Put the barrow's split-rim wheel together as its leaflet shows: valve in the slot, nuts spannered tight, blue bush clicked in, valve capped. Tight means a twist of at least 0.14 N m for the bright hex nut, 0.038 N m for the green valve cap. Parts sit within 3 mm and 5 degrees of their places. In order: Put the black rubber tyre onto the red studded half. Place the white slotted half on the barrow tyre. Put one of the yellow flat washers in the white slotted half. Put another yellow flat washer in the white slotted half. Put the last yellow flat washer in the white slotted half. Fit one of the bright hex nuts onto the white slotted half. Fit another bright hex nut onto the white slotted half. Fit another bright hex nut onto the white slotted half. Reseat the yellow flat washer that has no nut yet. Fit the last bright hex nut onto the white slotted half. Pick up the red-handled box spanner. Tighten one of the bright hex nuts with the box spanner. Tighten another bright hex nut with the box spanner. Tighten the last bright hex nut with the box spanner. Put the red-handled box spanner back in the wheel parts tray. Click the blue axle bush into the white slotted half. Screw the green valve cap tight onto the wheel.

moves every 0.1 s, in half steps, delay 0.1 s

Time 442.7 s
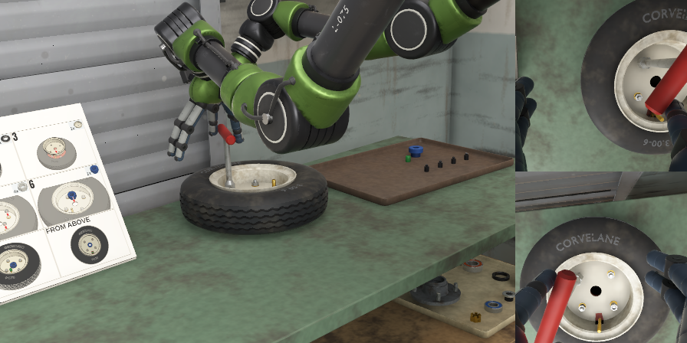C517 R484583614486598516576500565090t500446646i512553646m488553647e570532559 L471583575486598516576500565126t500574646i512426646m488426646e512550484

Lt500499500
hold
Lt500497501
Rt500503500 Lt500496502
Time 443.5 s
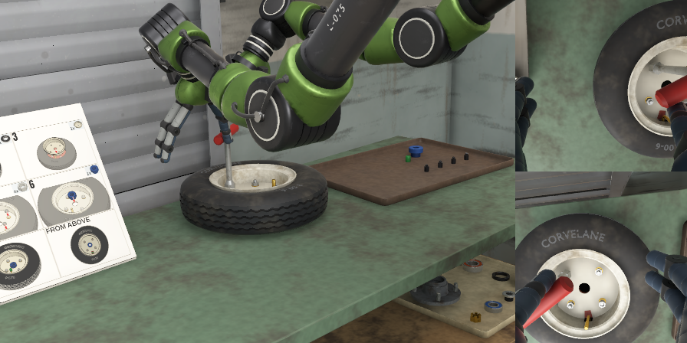C517 R490583616486598516576500565091t500445645i512553646m488553647e573535559 L466583573487598516577500564126t500577644i512426646m488426646e510549484

hold
Rt500505501 Lt500494503
hold
hold
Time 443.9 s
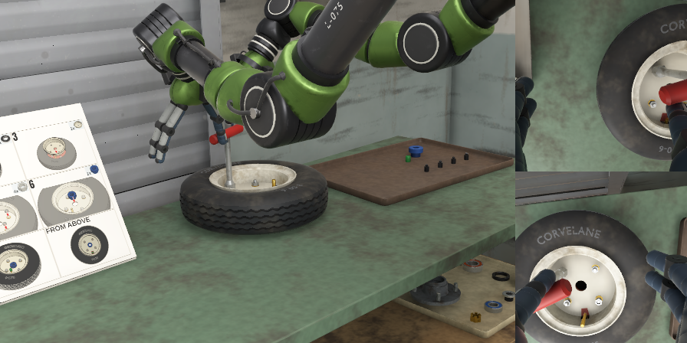C517 R492583616486598516576500565091t500445646i512553646m488553647e575537558 L464583573487598516577500564126t500576645i512426646m488426646e508548484

Rt500505500
Rt500505500 Lt500494502
Rt500504500i500502500m500502500 Li500501500m500501500
R500482498t500494501i500510500m500510500 L506480499t500489500i500510500m500510500
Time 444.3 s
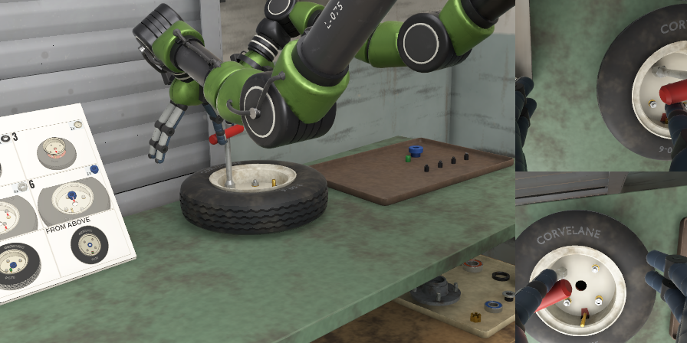C517 R492583616486598516576500564090t500446646i512553646m488553647e575537558 L464583573487598516577500564126t500575646i512426646m488426646e508548484

R489454498t500482501i500518500m500518500 L516454499t500488500i500512500m500512500
R513446501503500504500t500480500i500515501 L527444511498514509500t500488500i500511500m500512500
R558456504509502506500t500481498i500513500m500513499 L537458531496540521500t500489500i500511500m500511500
R610480510515504511500t500492499 L546480552491568537500t500489500i500511500m500511500
